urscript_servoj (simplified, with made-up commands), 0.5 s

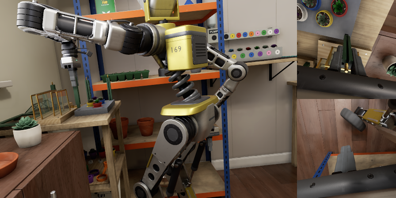R joints -57 10 4 99 -158 48 -150, -24 -270 528, -9 11 -99, 64 77 3, 0. L joints 120 60 -115 116 -76 86 92, 389 256 984, 0 0 -100, -64 77 0, 18. Torso joints 380. Base. Camera -469 763 1033, 63 -76 -17, -77 -62 -10
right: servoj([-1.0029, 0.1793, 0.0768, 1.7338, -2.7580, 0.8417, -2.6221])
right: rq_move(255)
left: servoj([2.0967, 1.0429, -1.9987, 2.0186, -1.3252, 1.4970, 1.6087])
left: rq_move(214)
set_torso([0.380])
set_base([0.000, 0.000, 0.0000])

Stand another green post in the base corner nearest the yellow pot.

right: servoj([-1.0057, 0.1796, 0.0775, 1.7383, -2.7578, 0.8436, -2.6215])
right: rq_move(254)
left: servoj([2.1003, 1.0414, -2.0390, 2.0261, -1.3398, 1.4600, 1.6057])
left: rq_move(237)
set_torso([0.379])
set_base([0.000, 0.000, -0.0003])
